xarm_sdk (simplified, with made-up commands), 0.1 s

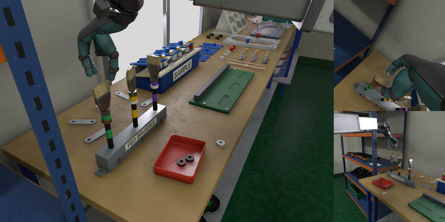R 755 173 272, 0 0 -100, 100 0 0, 42, tips 15 19 122, 24 76 123, 7 76 123, -9 31 78, -18 32 70. Camera 382 533 480, 42 -74 -53, -87 -49 0
arm.set_servo_cartesian([754.9, 172.7, 272.4, -179.8, -0.2, 89.9])
arm.set_gripper_position(383)
arm.move_thumb(14.7, 19.1, 121.9)
arm.move_index(23.6, 75.7, 122.9)
arm.move_middle(6.5, 76.5, 122.7)
arm.move_ring(-8.5, 31.4, 78.4)
arm.move_little(-18.2, 32.1, 70.1)

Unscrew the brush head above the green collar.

arm.set_servo_cartesian([755.3, 172.8, 263.4, -179.8, -0.2, 89.8])
arm.set_gripper_position(360)
arm.move_thumb(14.7, 21.1, 121.9)
arm.move_index(23.6, 73.7, 122.9)
arm.move_middle(6.5, 74.5, 122.7)
arm.move_ring(-8.6, 31.4, 77.8)
arm.move_little(-17.9, 32.0, 69.8)
